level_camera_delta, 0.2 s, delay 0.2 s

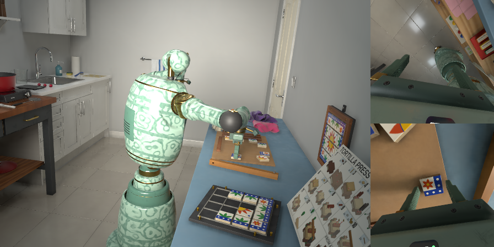R 303 539 1441, 0 100 1, -24 0 -97, 66. L -22 403 2047, 0 100 0, 44 0 -90, 110. Base. Camera 569, 2 26 96, 100 -7 0

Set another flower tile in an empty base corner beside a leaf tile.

R501505501500500500500 L500500500 B500500500
